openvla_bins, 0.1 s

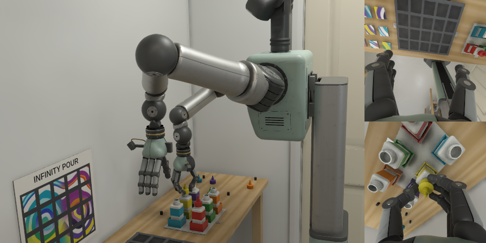R 13 282 1727, 5 98 20, -96 11 -28, 27, tips 0 -22 145, 23 13 145, 0 23 147, -23 14 145. L -77 191 1310, 4 98 20, 37 -20 91, 126, tips 0 76 145, 23 -74 147, 0 -74 147, -23 -74 147. Base. Camera 1575, -4 -98 -20

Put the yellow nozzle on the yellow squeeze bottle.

128 128 128 130 164 136 24 128 128 128 128 128 128 128 128 128 128 128 128 128 128 128 128 128 128 255 128 128 128 128 128 128 128 128 128 128 128 128 128 128 128
